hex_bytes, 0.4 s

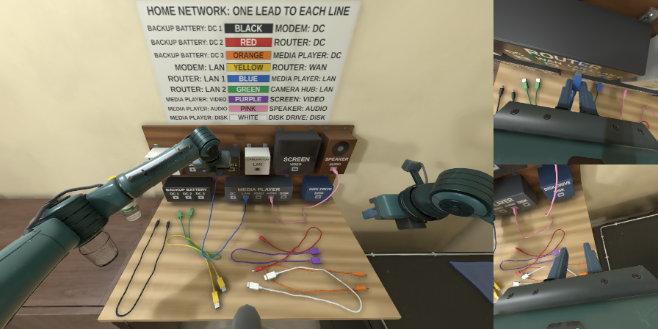R 343 372 306, 0 87 50, 100 0 0, 30. L -108 381 506, 0 86 51, 100 0 1, 14. Base. Head 0 34. Camera 588, 0 56 83, 100 0 0

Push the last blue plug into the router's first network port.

800800800800800800BA585D7FB841800800800FFF800800800800800
